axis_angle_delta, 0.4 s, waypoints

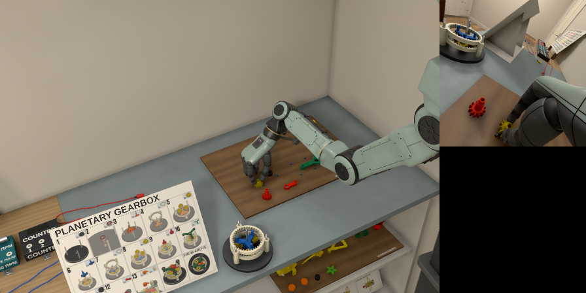R 605 268 37, -9 4 -99, -12 99 5, 3, tips 19 39 149, 21 70 151, 8 53 81, -13 49 72. Base. Camera -620 694 1271, 75 -18 -64, -30 -95 -8

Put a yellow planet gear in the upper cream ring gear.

position: -3.0 1.3 5.3; rotation: 0.02 -0.06 -1.00 3.1; gripper: 0.0; thumb: 0.1 0.6 -0.2; index: 0.1 -0.7 -0.2; middle: 0.0 0.0 -0.1; ring: 0.0 0.1 -0.1
base: 0.0 0.0 0.0
